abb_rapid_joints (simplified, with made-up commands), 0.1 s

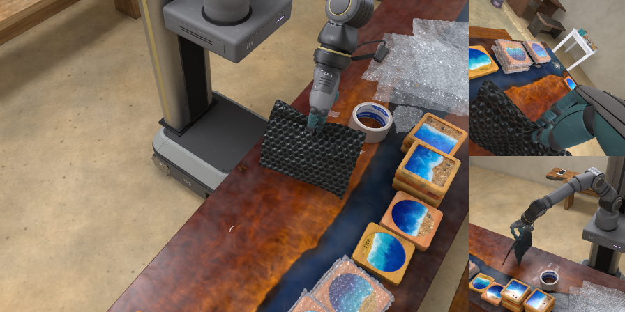R joints 19 36 -10 73 -29 52 66, 530 -312 927, 0 0 -100, 21 -98 0, 1, tips 12 29 105, 18 43 106, 5 43 105. Torso joints 462. Camera 704 -797 1495, -36 47 -80, 79 61 0
MoveAbsJ [19.0,35.6,-10.3,72.5,-29.2,51.8,66.1], v10, fine, tool0;
g_MoveTo 1.3;
Set_thumb [11.9,29.1,105.1];
Set_index [17.5,43.0,105.7];
Set_middle [4.7,43.0,104.5];
Set_torso [462.1];

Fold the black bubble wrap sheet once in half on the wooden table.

MoveAbsJ [11.6,31.4,-11.6,77.0,-31.3,56.6,74.5], v300, fine, tool0;
g_MoveTo 0.0;
Set_thumb [17.3,65.1,85.4];
Set_index [15.6,19.8,92.7];
Set_middle [4.2,32.5,98.6];
